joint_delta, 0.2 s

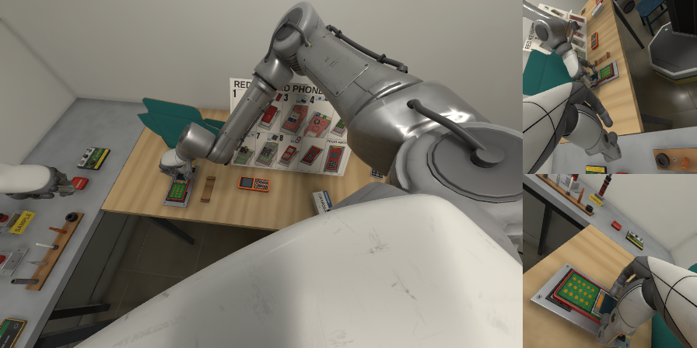R joints 81 33 -116 106 15 -33 89, 548 52 827, 0 0 -100, 62 79 0, 19, tips 16 26 122, 18 74 124, 7 48 72, -11 45 63. L joints 61 83 -71 119 99 -51 -61, 562 339 958, 29 18 -94, 16 96 24, 2, tips 17 -37 122, 19 -64 124, 7 -47 81, -11 -43 71. Torso joints 761. Base. Head -29 60. Camera 114 -30 1443, 43 -24 -87, -48 -87 0

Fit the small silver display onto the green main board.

R502499498499502504497485t500504499i500496499m500500500r500500500 L500500500500500500500501t500499500i500500500m500500500r500500500 B500500500
